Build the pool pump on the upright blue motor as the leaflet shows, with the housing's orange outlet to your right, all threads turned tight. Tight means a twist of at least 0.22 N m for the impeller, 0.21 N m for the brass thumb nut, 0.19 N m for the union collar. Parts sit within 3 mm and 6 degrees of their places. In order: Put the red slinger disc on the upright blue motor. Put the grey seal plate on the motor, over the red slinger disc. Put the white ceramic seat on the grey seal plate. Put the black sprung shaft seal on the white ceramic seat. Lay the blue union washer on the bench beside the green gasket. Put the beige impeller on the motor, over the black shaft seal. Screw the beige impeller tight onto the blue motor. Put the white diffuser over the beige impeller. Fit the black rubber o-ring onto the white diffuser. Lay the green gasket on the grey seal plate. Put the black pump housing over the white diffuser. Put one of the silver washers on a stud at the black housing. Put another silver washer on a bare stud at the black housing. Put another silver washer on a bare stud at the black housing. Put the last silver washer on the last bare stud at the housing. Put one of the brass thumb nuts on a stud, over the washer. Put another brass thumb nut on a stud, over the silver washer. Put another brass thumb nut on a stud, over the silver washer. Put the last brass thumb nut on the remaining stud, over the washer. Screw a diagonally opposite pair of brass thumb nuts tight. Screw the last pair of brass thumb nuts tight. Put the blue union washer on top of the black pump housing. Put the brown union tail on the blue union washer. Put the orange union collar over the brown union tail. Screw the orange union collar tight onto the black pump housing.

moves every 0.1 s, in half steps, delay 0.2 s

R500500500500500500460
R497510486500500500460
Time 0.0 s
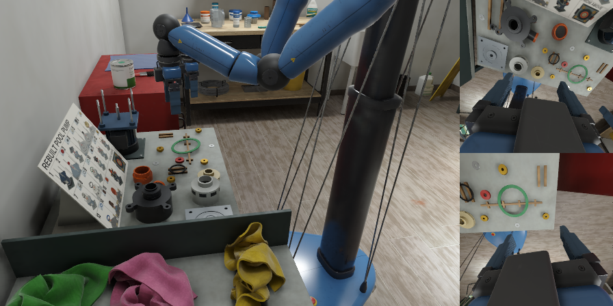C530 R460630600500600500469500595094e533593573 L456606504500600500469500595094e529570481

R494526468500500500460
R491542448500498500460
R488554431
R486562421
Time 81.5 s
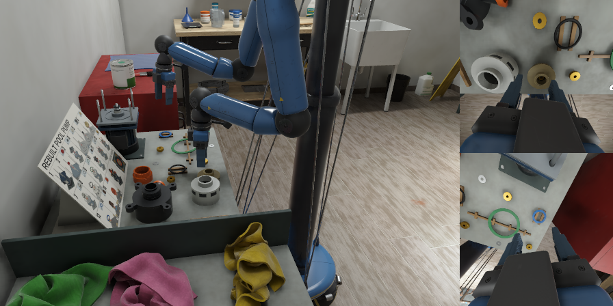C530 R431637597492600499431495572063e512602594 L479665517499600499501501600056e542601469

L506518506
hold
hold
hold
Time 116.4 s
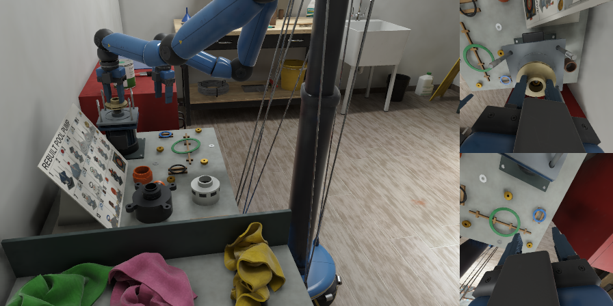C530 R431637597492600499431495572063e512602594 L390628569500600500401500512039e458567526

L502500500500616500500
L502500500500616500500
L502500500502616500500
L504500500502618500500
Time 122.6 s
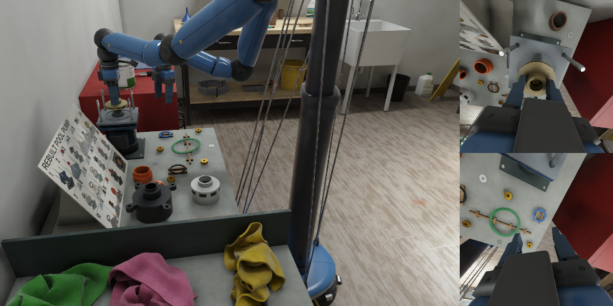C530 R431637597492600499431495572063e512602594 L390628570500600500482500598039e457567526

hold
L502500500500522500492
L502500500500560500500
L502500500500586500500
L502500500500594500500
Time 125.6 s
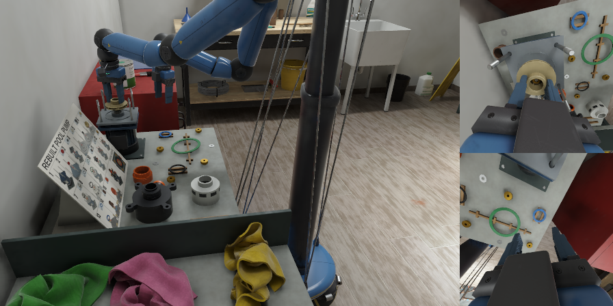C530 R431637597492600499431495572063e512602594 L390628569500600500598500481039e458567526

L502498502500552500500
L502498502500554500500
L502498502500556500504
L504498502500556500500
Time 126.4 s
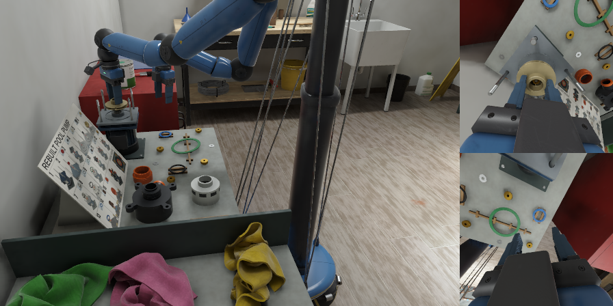C530 R431637597492600499431495572063e512602594 L390628569500600500560500420040e457567526

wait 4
L502498500500500500500
hold
hold
hold
L502498498500500500530
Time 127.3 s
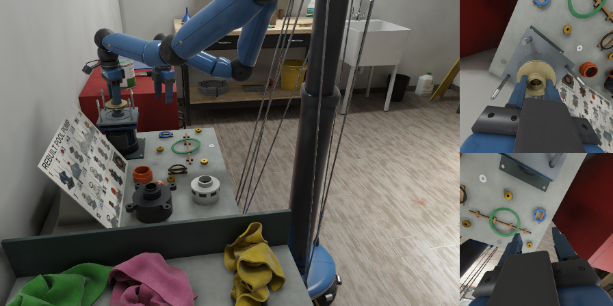C530 R431637597492600499431495572063e512602594 L390628569499600500556500417038e458567526

hold
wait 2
L500498500
hold
L500488500500498500500
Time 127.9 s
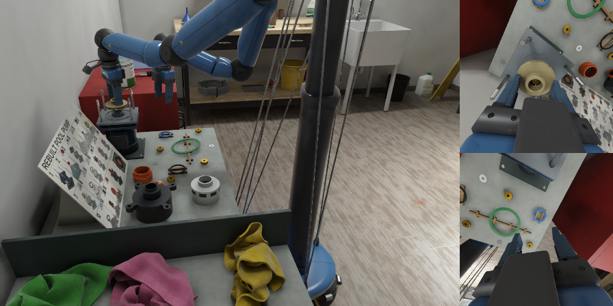C530 R431637597492600499431495572063e512602594 L390628569500600500556500417068e458568526

L502462498500492500500
L508440492500484500500
L523430479504472504500
L536434468506464508500
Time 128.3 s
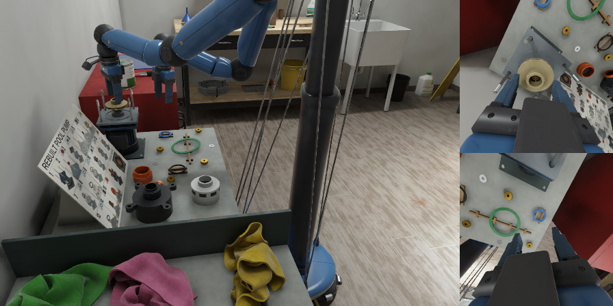C530 R431637597492600499431495572063e512602594 L391620569499600500561500421068e458569526

L550464455511462511500
L561494445513462515500
L571516436513460513500
L574532430513456509500
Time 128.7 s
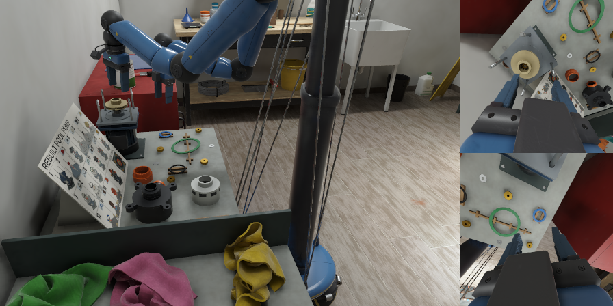C530 R431637597492600499431495572063e512602594 L401612559489599507580513441068e470584517

L580544426510452503500
L582550426508452498500
L582552426506452494500
L584552426503452490500
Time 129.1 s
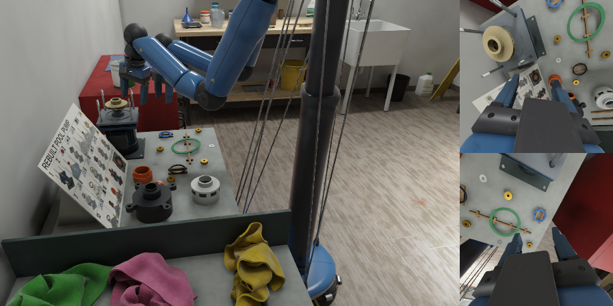C530 R431637597492600499431495572063e512602594 L418620544482598510594520473068e491599503

L584550426501452488500
L584550426501452486500
L584550426499452486500
L584550426497452486500
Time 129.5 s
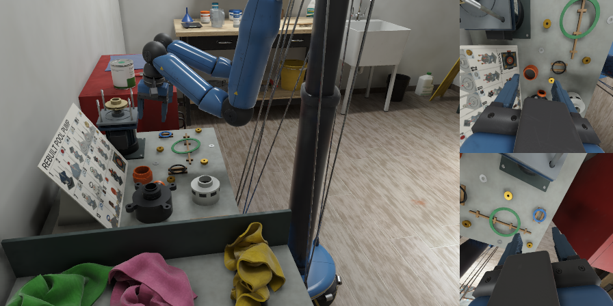C530 R431637597492600499431495572063e512602594 L437631527487599506599512510068e510605491

L584550426497452486500
L586548425495452484500
L586548427495452486500
L582550428498452492500
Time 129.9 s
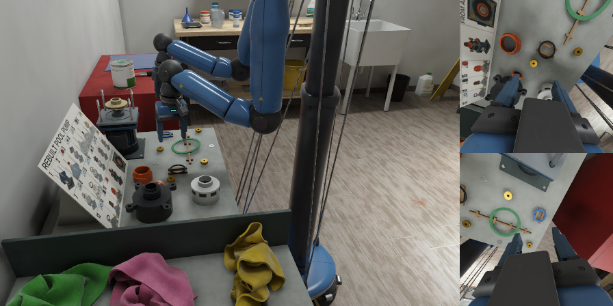C530 R431637597492600499431495572063e512602594 L456642511497600501589502545068e530605483

L578548430500454498500
L575546434500458500500
L563544445498464500500
L544540462498472500500
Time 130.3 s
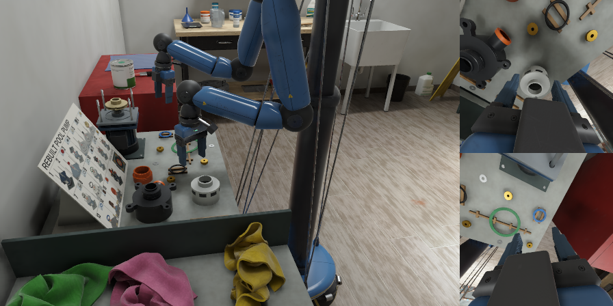C530 R431637597492600499431495572063e512602594 L475654494500600501565499576068e552599481

L527530477500484500500
L511516489500494500500
hold
hold
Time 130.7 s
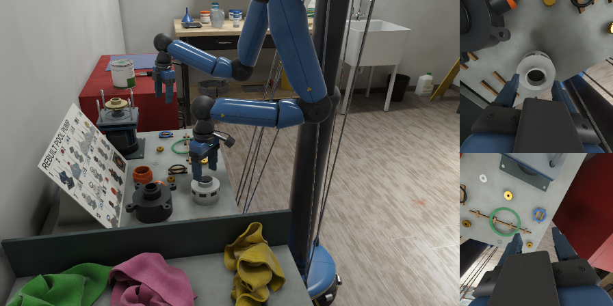C530 R431637597492600499431495572063e512602594 L480659490500600501557500582068e560596484

hold
hold
L496516502
L494534502
L496536500
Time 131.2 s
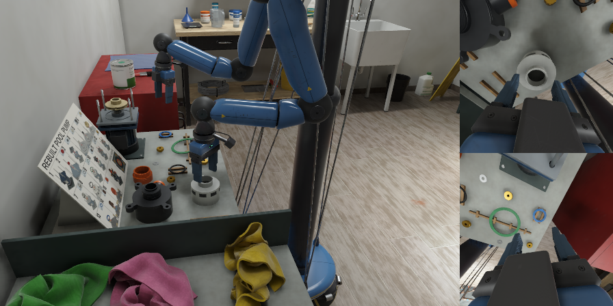C530 R431637597492600499431495572063e512602594 L480660490500600500557500582068e560596484

L498530500
L500516500
hold
hold
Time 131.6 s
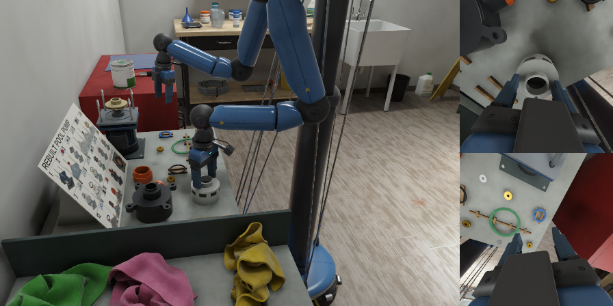C530 R431637597492600499431495572063e512602594 L479667490500600500557500582068e558597484

hold
L500500500500500498474
hold
hold
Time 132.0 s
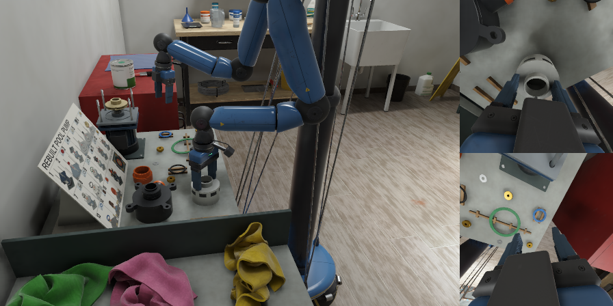C530 R431637597492600499431495572063e512602594 L480667490500600500557500582068e558597484

hold
hold
hold
hold
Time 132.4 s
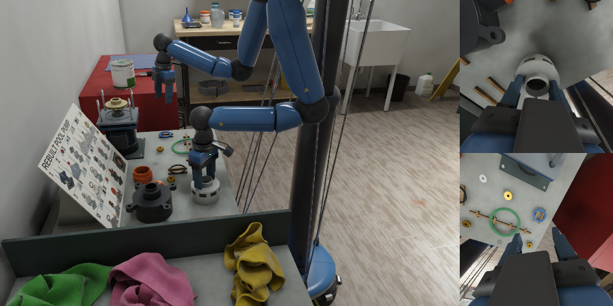C530 R431637597492600499431495572063e512602594 L480667490501600500557499582049e558597484

L500500500500500500492
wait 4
L500502500
hold
hold
L500472502
L496438504
L485414513
L471402526
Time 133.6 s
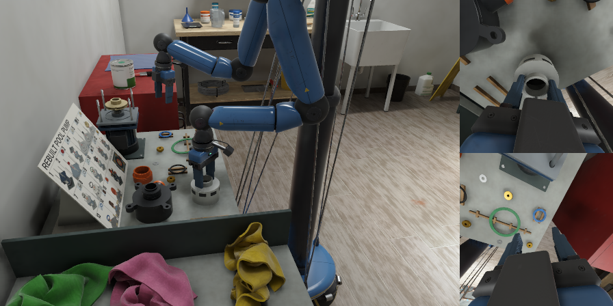C530 R431637597492600499431495572063e512602594 L479663490500600500557499582049e558597484

L456402538500500504500
L441408551503500510500
L427420562505500516500
L417432568509500520500
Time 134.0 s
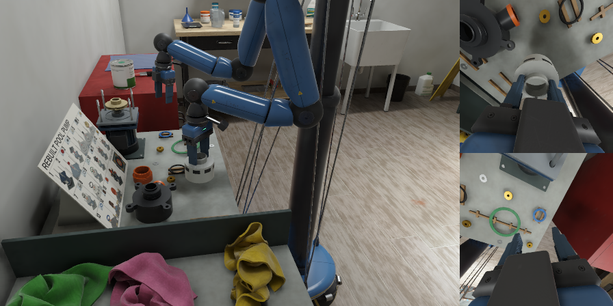C530 R431637597492600499431495572063e512602594 L472642496498600500557501582049e547601480

L414442575511502523500
L412446577513502523500
L414448577511500519500
L416450576511500513500
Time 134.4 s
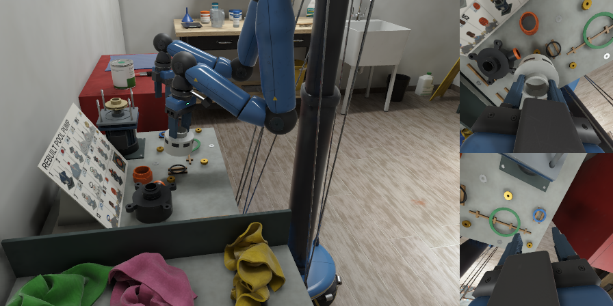C530 R431637597492600499431495572063e512602594 L454628512482598507557505582049e529605483

L414450577511500513500
L414448575511500513500
L416448574509502510500
L418448574
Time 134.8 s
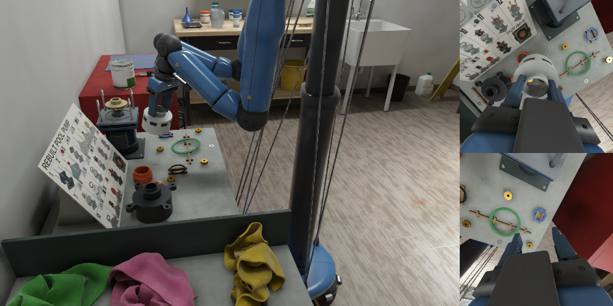C530 R431637597492600499431495572063e512602594 L434617529471595514556504583049e509604492

L418448574504500504500
L418450574506500506500
L418452574504500500500
L420454572498500492500
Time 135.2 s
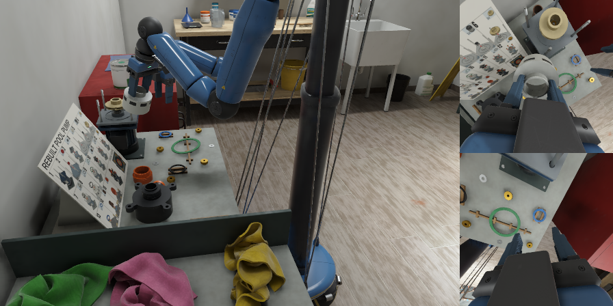C530 R431637597492600499431495572063e512602594 L416605545468593518557503582049e488597505

L420464572493502486500
L422484572491500480500
L437518557487500477500
L456548540485500475500
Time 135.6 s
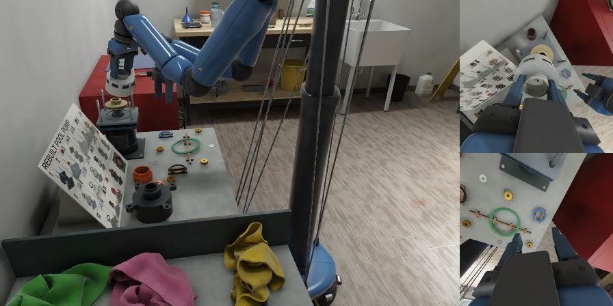C530 R431637597492600499431495572063e512602594 L397597562476596516557501582049e467581519

L479552521485500477500
L496538504487500479500
L504524496489500485500
L504514496493500490500
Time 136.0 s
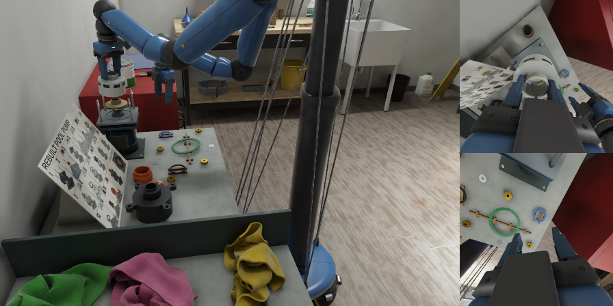C530 R431637597492600499431495572063e512602594 L389606570494600504557500582049e457567526

L504508500
L502506500
hold
L500502498
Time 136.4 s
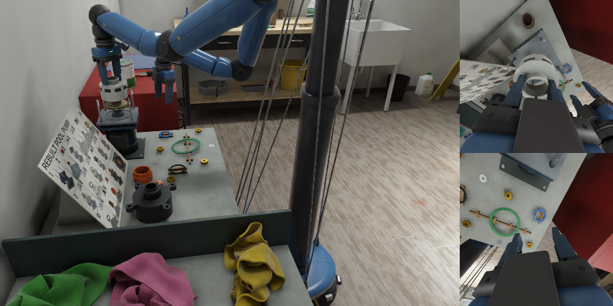C530 R431637597492600499431495572063e512602594 L390609569500600500557499582049e456564527

hold
hold
L502500500
hold
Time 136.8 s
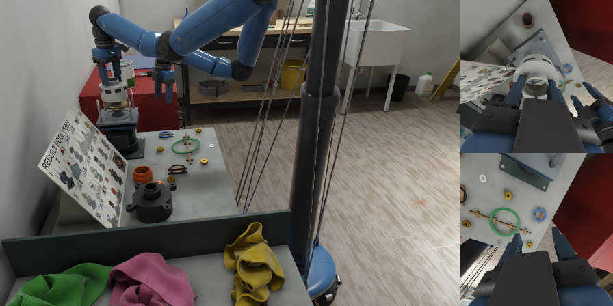C530 R431637597492600499431495572063e512602594 L389609569500600500557499582049e456565527

hold
L500510502
L500524502
L500536502
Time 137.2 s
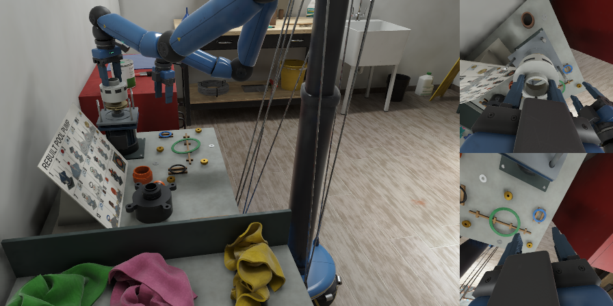C530 R431637597492600499431495572063e512602594 L390610569500600500557499582049e456565527

L500542500
L500542500
L500540500
L502532500
